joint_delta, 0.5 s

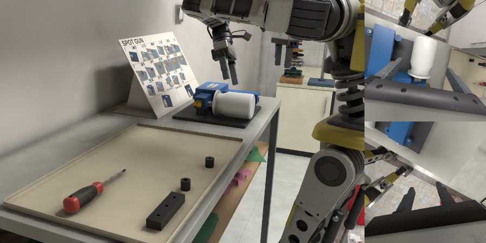R joints 92 65 -88 131 93 -92 4, 329 -229 170, 0 0 -100, 88 -48 0, 54. L joints 97 9 -106 80 119 -97 -90, 378 36 143, -43 19 -88, -31 89 34, 110. Torso joints 467. Base. Camera -328 1050 391, 64 -70 -31, -74 -68 1

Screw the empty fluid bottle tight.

R501500501500502499500500 L548510517518540470513500 T499 B500500500
